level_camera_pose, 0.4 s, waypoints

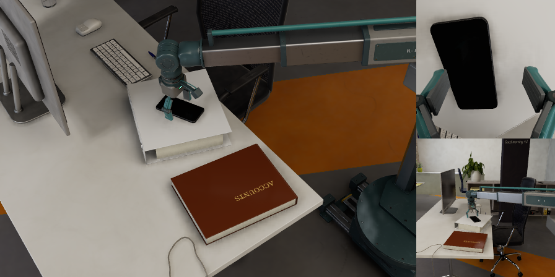R -131 1266 1277, 6 100 5, -57 8 -82, 87. Base. Camera 2112, -2 74 67, 100 3 0
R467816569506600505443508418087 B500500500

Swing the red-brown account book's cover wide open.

R465815544520597514431524432039 B500501500
